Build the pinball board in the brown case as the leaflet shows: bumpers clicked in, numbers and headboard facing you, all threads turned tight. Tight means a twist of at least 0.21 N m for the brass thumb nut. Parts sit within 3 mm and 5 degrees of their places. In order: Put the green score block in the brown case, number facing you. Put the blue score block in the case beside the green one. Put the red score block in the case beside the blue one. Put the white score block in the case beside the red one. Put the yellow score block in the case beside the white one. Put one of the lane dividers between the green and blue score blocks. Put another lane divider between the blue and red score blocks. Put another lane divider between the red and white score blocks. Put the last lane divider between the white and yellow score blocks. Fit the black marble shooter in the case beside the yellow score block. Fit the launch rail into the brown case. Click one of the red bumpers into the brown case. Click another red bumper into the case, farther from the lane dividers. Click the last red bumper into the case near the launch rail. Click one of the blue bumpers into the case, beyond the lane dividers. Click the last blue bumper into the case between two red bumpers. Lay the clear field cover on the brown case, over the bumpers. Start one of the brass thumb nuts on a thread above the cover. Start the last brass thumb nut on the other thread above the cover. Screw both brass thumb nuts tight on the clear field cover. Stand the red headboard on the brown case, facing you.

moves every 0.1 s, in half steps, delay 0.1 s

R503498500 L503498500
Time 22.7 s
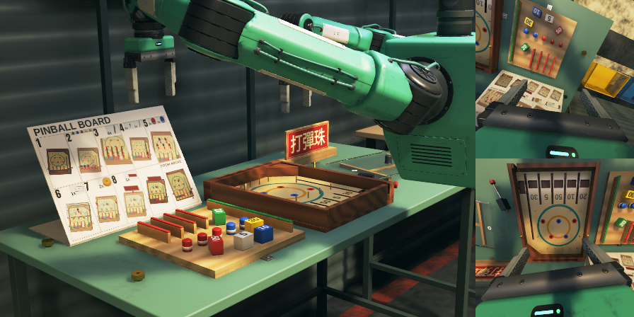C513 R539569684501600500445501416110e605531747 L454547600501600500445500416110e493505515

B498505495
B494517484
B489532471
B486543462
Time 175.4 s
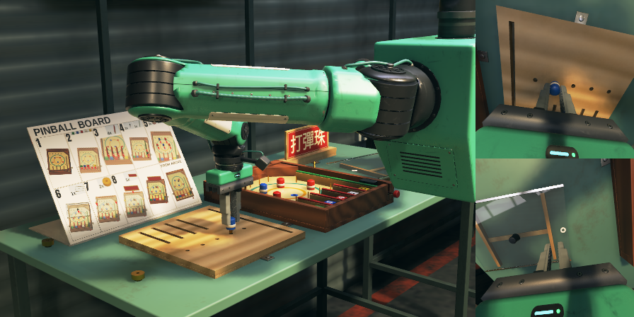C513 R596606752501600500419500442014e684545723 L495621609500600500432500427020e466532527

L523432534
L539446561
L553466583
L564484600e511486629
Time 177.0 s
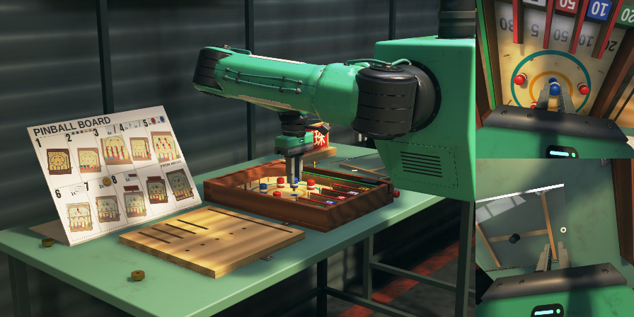C513 R596606752501600499419500442014e684545723 L538619679501600499432500427020e490533603

hold
hold
L499498497
hold
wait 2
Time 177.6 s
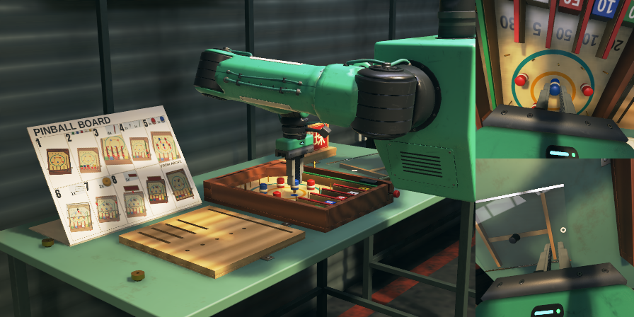C513 R596606752501600499419500442014e684545723 L539620679501600500432500427020e491534604

hold
L499500497
L499504497
L499512497
L499518497
L499522497
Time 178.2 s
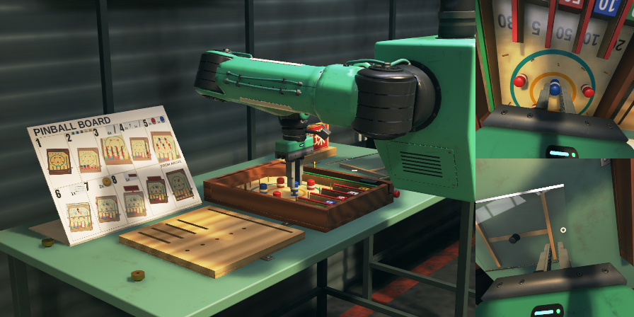C513 R596606752501600499419500442014e684545723 L538622679501600499432500427020e491535604

L499522497e504512505
L499518497e504510505
L499518497e504512505
Le504512505
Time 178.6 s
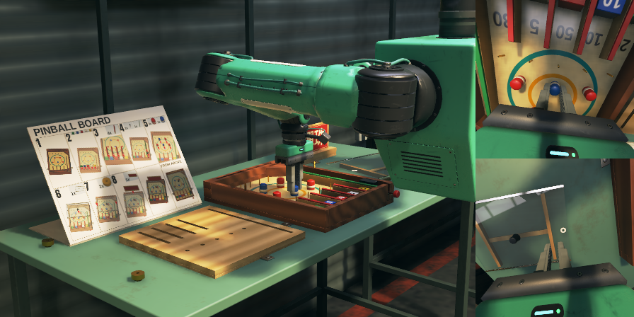C513 R597606752501600500419500442014e684545723 L538624679501600500432500427020e491537604

hold
L499512497
L499506497
L499500497
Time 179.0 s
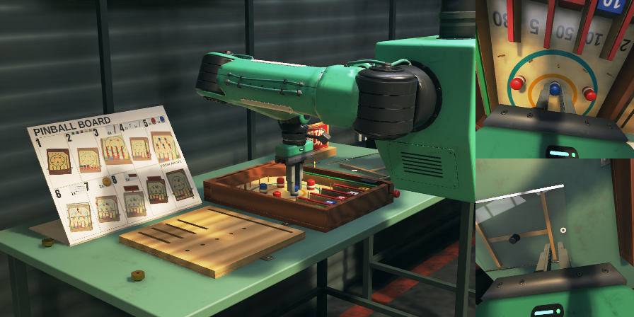C513 R596606752501600500419500442014e684546723 L538624679501600500432500427020e491537604

L499494497
L499492497
hold
hold
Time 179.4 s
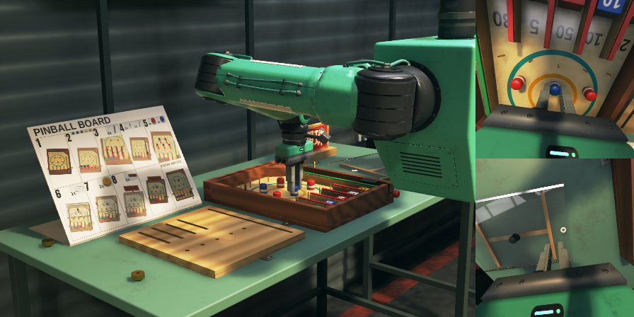C513 R596606752501600499419500442014e684546723 L538624679501600500432500427020e491537604

R507496500 L499492497500500500512
R514498507 L499490497
R536506521 L499486497
R558516536500502500525 L501478496
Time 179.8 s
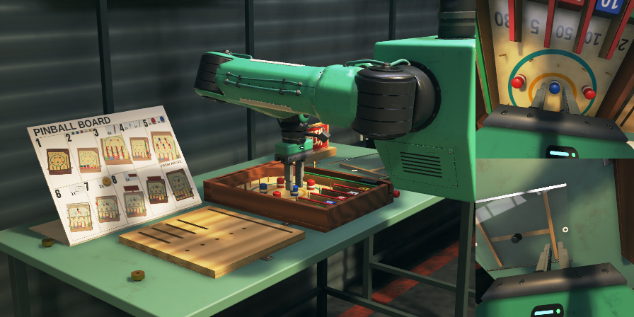C513 R598606753501600500419500442014e686545723 L538623679501600500432501427032e491536604

R580532550 L497450491
R590544557 L487426480e487456480
R583548552 L465426458
R565542540 L445442435
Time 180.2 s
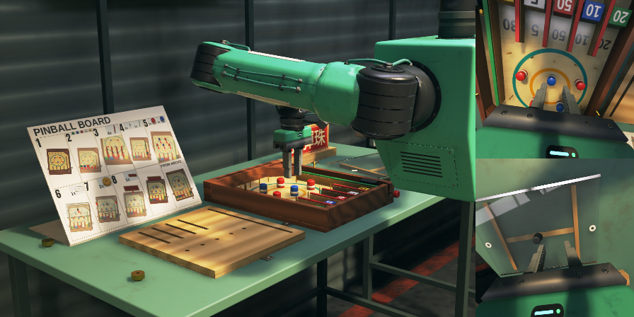C513 R615614764501600499418500443039e694546719 L536611677501600500432500427032e489530601

R538528523 L424468412
R518512509 L413488399e441486397
L407498393e445488387
L410498393e451494382
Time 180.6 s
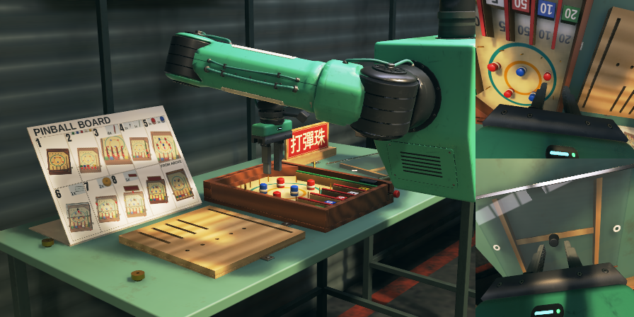C513 R622620769501600499418500443039e697547717 L520606659501600500432501427032e478525582

L410498393e457500376
L409500392e466506374
L407500393e476504376
L407500393e484506375
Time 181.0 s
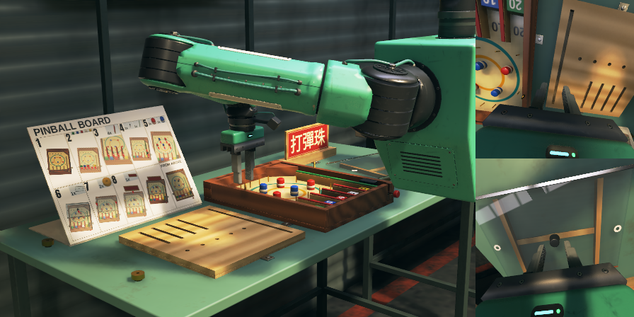C513 R623619769501600499418500443039e697546717 L500606637501600500432501427032e468524556

L409498394e493508376
L409498394e501512379
L409500394e508514378
L407500393e516516386
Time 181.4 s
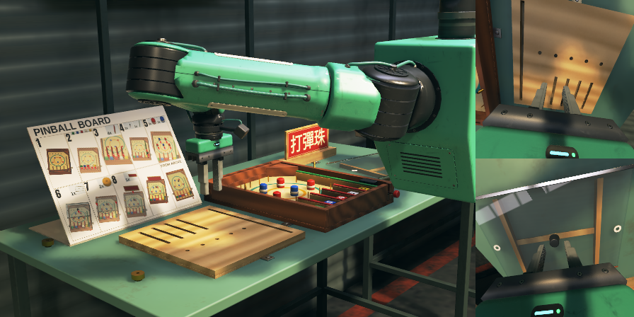C513 R622620769501600499418500443039e697547717 L481606615501600500432501427032e467525528

L409500394e521518396
L413500399e524518406
L426500415e522514426
L441498433e518514447
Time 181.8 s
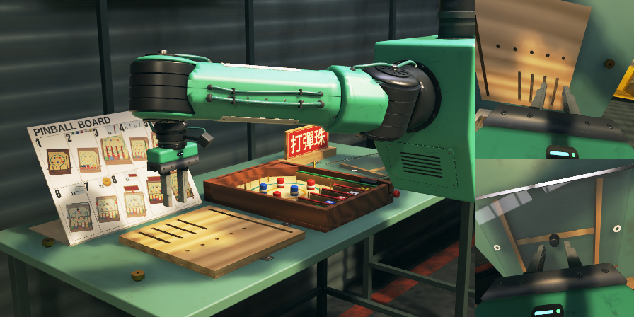C513 R622619769501600499418500443039e697547717 L462606594501600500432500427032e471529505

L464498460e510506473
L484498480
L494498494
hold
